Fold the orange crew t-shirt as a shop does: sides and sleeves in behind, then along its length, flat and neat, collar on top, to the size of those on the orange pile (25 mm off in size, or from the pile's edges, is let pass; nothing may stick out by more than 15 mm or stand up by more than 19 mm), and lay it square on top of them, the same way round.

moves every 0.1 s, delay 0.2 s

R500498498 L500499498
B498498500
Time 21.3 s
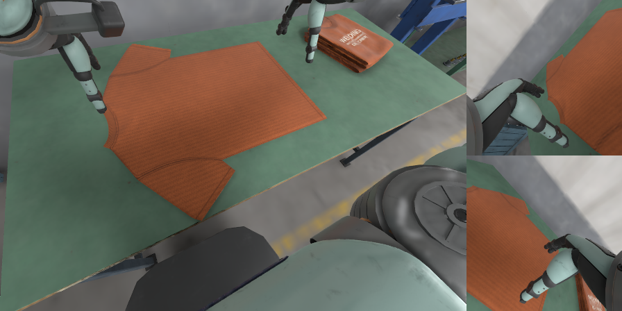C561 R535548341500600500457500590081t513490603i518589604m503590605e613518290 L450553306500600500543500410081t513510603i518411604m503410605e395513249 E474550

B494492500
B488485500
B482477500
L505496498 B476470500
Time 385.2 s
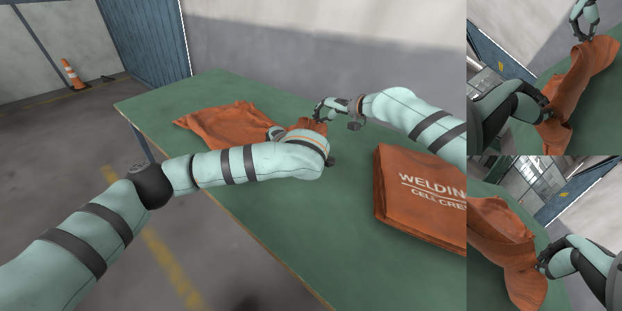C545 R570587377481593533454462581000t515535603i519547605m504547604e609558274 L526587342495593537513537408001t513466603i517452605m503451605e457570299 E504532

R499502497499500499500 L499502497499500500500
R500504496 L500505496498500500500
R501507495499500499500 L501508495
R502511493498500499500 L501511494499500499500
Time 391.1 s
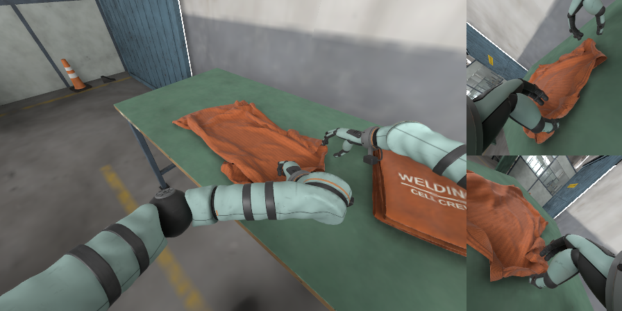C545 R581603360487596524454473584041t512513605i518566606m503566605e620560260 L535602326496596527512527405041t513487605i518434605m503434605e466582291 E504532

R496472494499505500500e502481499 L495472499499502499500t500502500i500498500m500498500e499490506
R495471493499505500500t500497500i500502500m500502500 L494471499499502500500t500502500i500498500m500498500e498483509
R495471493499505499500i500502500 L494471499499502500500t500502500i500498500m500498500e496478510
R495473493499504499500t501497500i500503500m500503500 L494473499499502500500t500502500i500498500m500498500e494476511
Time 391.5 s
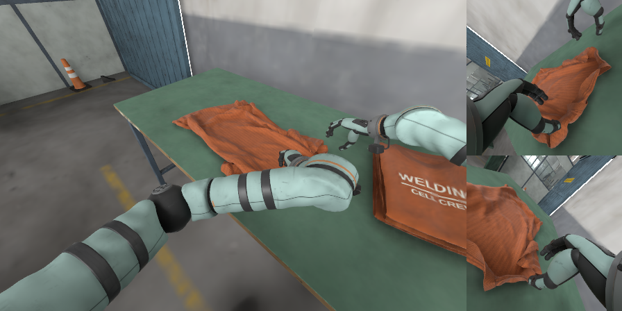C545 R580590357490597523461475588045t512510605i518568606m503568605e621551259 L534590326498597525509525404046t513490605i518431605m503431605e466578293 E504532

R495476493499504499500 L493476499499502500500t500502500i500498500m500498500e492476511
R494480492499504500500 L490480500499502500500e488477511
R495482492499504500500t500498500i500501500m500501500 L486482500500502500500t500502500e484477511
R495484491499504500500t500499500 L481483500499503500500t500501500i500499500m500499500e477475511
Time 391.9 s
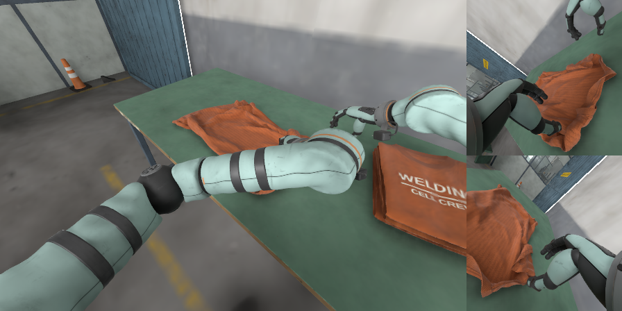C545 R578582355492597523466476591050t513508605i518571606m503571605e622545257 L531582326499597524506524403050t513492605i518430605m503430605e462568298 E504532

R495483489499504500500t500499500i500501500m500501500 L476484501499503500500t500501500i500499500e471471511
R494483488499504499500t500499500 L470484502499502500500e466471509
R494484487499504499500i500501500m500501500 L465484503499502500500t500501500i500499500m500499500e464480506
R495485487499503500500 L462484504499502500500
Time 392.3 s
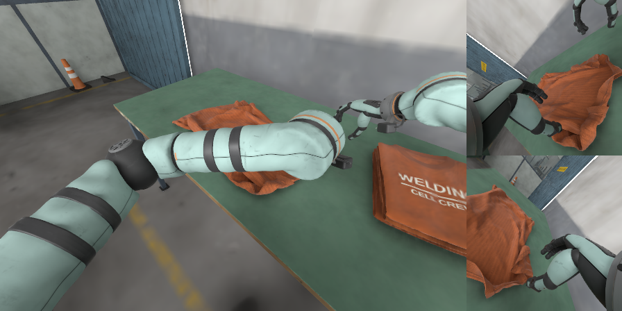C545 R576574350494597522472478593052t513507605i518571606m503571605e623541255 L520575328500597523502523403051t512493605i518429605m503429605e449555303 E504532

R495485487499503500500t500499500i500501500m500501500 L459485505499502500500t500501500i500499500m500499500
R495485486499504500500 L457485505499502500500
R495485486499504500500t500499500i500501500m500501500 L455485505499502501500t500501500i500499500m500499500e460505495
R495486486499504500500 L453486505499502501500e459509492
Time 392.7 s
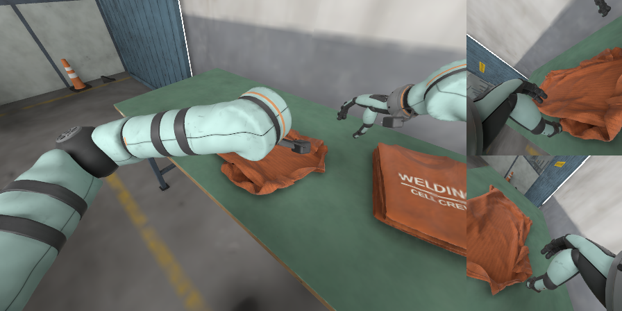C545 R575569345495598521477479595053t513507605i518572606m503572605e624537252 L504569330501598522499522402053t512493605i518428605m503428605e431552303 E504532

R495487486499503500500t500499500i500501500m500501500 L453487506499502500500t500501500i500499500m500499500e459509489
R495487486499503500500 L452488506499502500500e459509486
R496488486499504499500t500499500i500501500m500501500 L453489506499502501500t500501500i500499500m500499500e462509485
R496489486499504499500t500499500 L454489505499502501500t500501500e467509484
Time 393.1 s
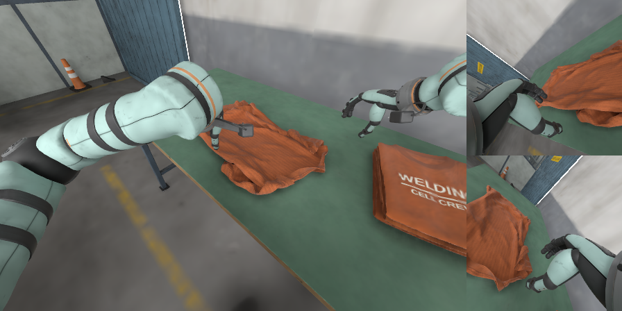C545 R573564339496598520482480596055t513506605i518573606m503573605e625534250 L484564333502598521495521402054t512494605i518427605m503427605e413555298 E504532

R496489487499504500500i500501500m500501500 L456489505499502500500t500502500i500499500m500499500
R496489489499504500500t500499500 L458490505499502500500t500501500
R497491489499503500500t500498500i499501500m500501500 L461491504499502501500t500501500i500499500m500499500
R497492490500503500500 L465492504500502501500e480509484
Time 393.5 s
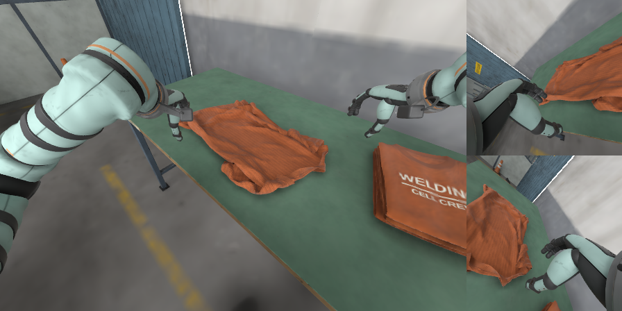C545 R572559334498598519489481598056t513505605i518574606m503574605e625531248 L462559336502598519491519402057t512495605i518426605m503426605e398558290 E504532

R498493491499504500500i500501500m500501500 L469493504500502500500t500501500i500499500m500499500e485511486
R499494493499504500500 L473495503499502500500e489508489
R498495494499504499500i500501500m500501500 L479496502499503501500t500501500i500499500m500499500
R498497495499504499500 L486496501
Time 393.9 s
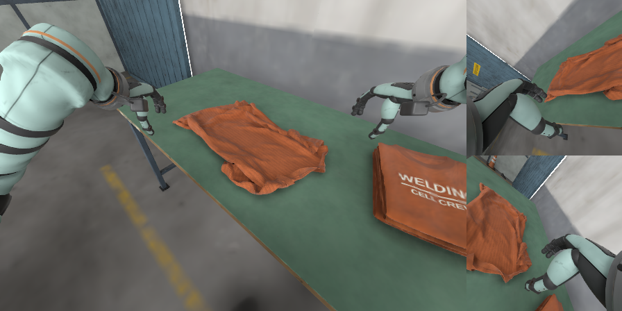C545 R571557331498598518494482598058t513504605i518575606m503575605e625530247 L451557338503598518488518402058t512496605i518425605m503425605e390561284 E504532

R499497497499503500500 L491497501500502500500
R500498498500502500500 L496498500
L499498499
hold
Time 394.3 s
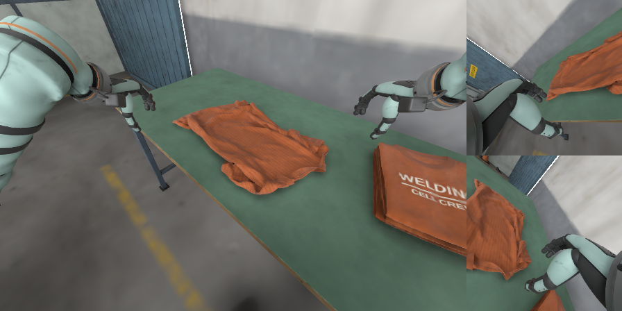C545 R571556330500599517498483599059t513504605i518575606m503575605e625529247 L446557338503598517484518403059t512496605i518425605m503425605e388562281 E504532

hold
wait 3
L501499498
hold
hold
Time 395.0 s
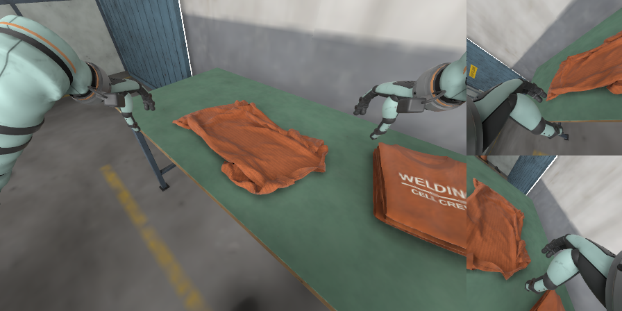C545 R571557329500599517498483599059t513504605i518575606m503575605e625529247 L447557338503598517485518403059t512496605i518425605m503425605e388562281 E504532

hold
B501501499
B504506495
R500499499 L500499500 B508513489
L498500501499500500500 B512519484
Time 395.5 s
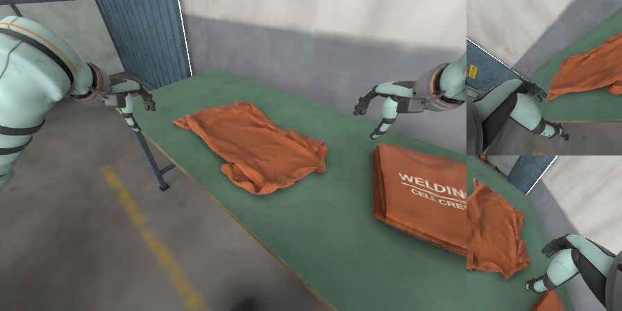C545 R571557330500598517498483598059t513504605i518575606m503575605e624529248 L446556338503598518484518403059t512496605i518425605m503425605e388562282 E504532

B516525479
B520532474
B523537469
B526541465
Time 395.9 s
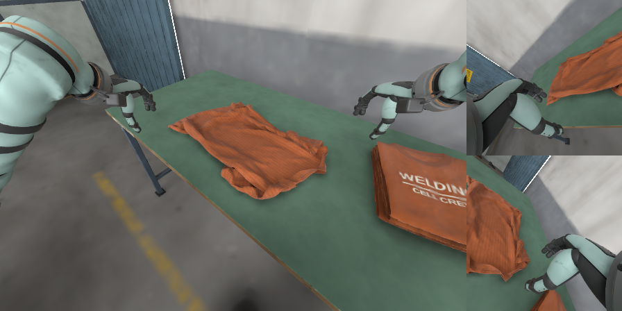C545 R571557330500599517498483598059t513504605i518575606m503575605e624529248 L446557339503599517484517403059t512496605i518425605m503425605e388562282 E504532

B530546461
B533550458
B535553455
B536555453
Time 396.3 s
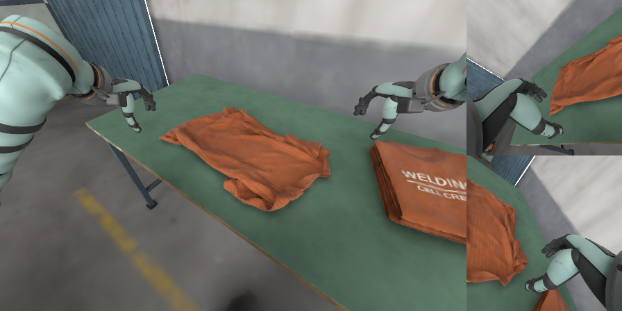C545 R571557330500598517498483598059t513504605i518575606m503575605e624529248 L447556339503599517484517403059t512496605i518425605m503425605e388562283 E504532

B538557452
B539558451
B539559450
B539559450
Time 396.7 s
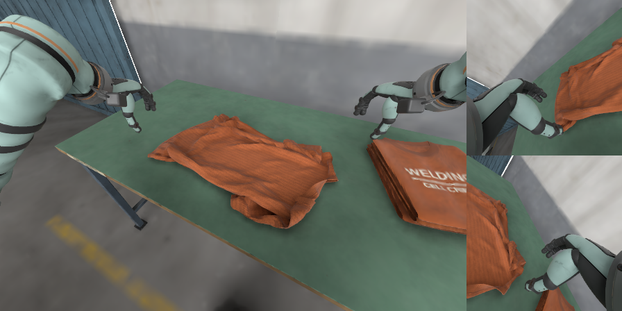C545 R571557330500598517498483598059t513504605i518575606m503575605e625529248 L447557339503599517485517403059t512496605i518425605m503425605e389562282 E504532

B538557452
B536555453
B535553455
B533550458
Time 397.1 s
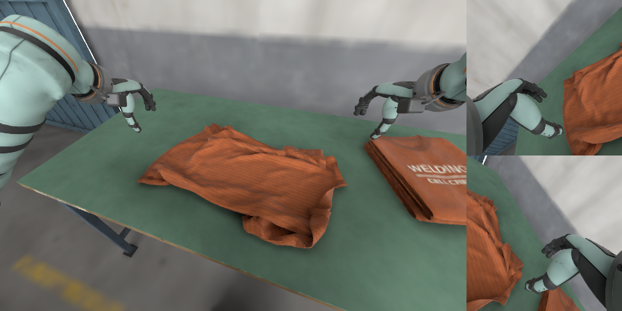C545 R571557329500599517498483599059t513504605i518575606m503575605e625529247 L447557338503599517485517403059t512496605i518425605m503425605e389562282 E504532

B530546461
B527542464
B524537469
B520531474
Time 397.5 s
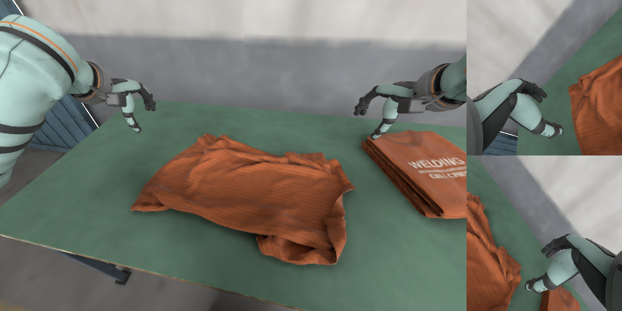C545 R571557329500599517498483599059t513504605i518575606m503575605e625529247 L447557338503599517485517403059t512496605i518425605m503425605e389562281 E504532

B516526478
B512520483
B508513489
B504506495
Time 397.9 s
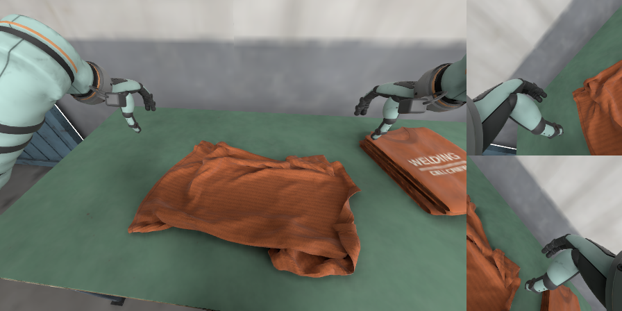C545 R571557329500599517498483599059t513504605i518575606m503575605e625529246 L447557338503599517485517403059t512496605i518425605m503425605e389562281 E504532

hold
hold
hold
hold
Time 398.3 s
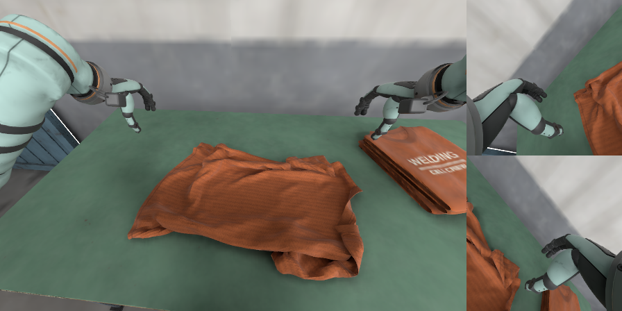C545 R571557329500599517498483598059t513504605i518575606m503575605e625529247 L447556338503599517484517403059t512496605i518425605m503425605e388562282 E504532

hold
hold
hold
hold
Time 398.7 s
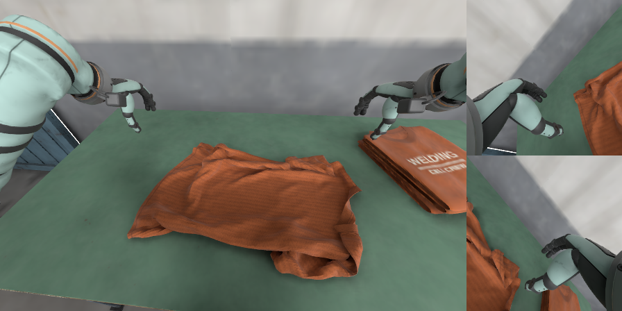C545 R571557329500599517498483599059t513504605i518575606m503575605e625529247 L447557338503599517484517403059t512496605i518425605m503425605e389562282 E504532

E499503
E494519
E487540
E483553
E486546
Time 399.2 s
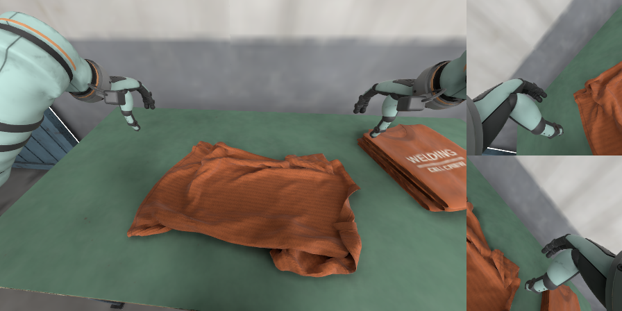C547 R570556331500599517497483598059t513504605i518575606m503575605e624528249 L445556338503599517486517402059t512496605i518425605m503425605e388561281 E503534

hold
hold
hold
hold
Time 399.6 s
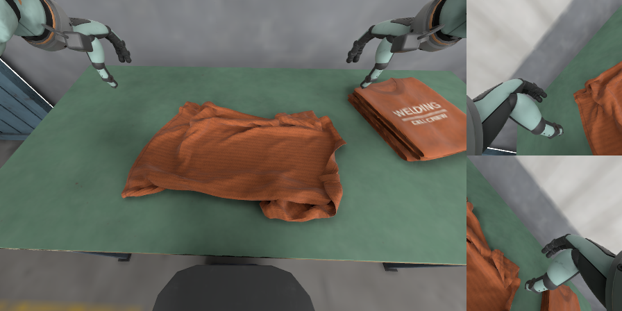C558 R564552337499599517491483598059t513504605i518575606m503575605e623525259 L439552337502599517491517402059t512496605i518425605m503425605e385557277 E500545

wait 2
R500499499i500501500 L500499499
R500500499502501500500t500501500m500499500 L501501501i500501500
R500502498503502500500t500506500i500497500m500497500 L501503503499501500500t500499500m500501500
R501506498504503500500t500499500i500501500m500499500 L502507507498501500500t500496500i500503500m500502500
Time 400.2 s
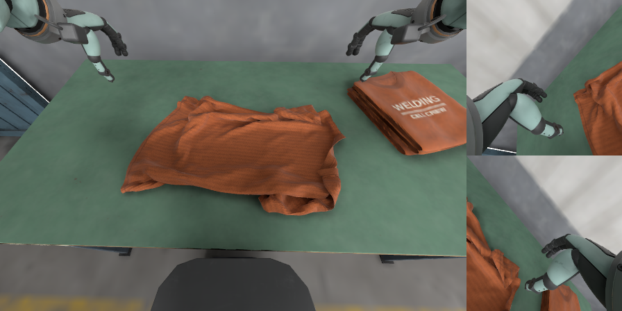C558 R564552337499598518492482598059t513504605i518576606m503575605e623525259 L439552338502599517491517402059t512496605i518425605m503425605e385558277 E500545

R501509499504503500500t500505500i500498500m500498500 L504511511t500499500i500502500
R501513499504503500500t500499500i500500499m501500500 L506515514499500501500t500497500i500502500
R502516499504503500500t500502500i500500499m500499500 L506519517498500501500t501492500i500505500m500503500
R502518498504503500500t500507500i500496500m500497500 L507522519499501500500t500499500i500501500m500501500
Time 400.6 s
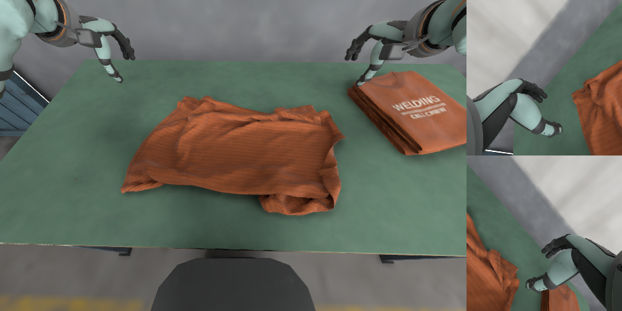C558 R564558337500597525497475597054t513507605i518574605m504573605e624526258 L441559344501599514490514401054t512494605i518428605m503427605e388561280 E500545

R502520498504503500500t500499500i500499500m499500500 L508524521499501500500t500494500i500505500m500503500e519523509
R502522499504503500500t500503500i500495501m500498500 L509526523t500502500i500499500m500501500
R503523499504502500500t500497500i500499500m500499500 L510527525499500500500t500501500i500501500m500502500
R503524499504502500500m500499500 L510528526499501500500
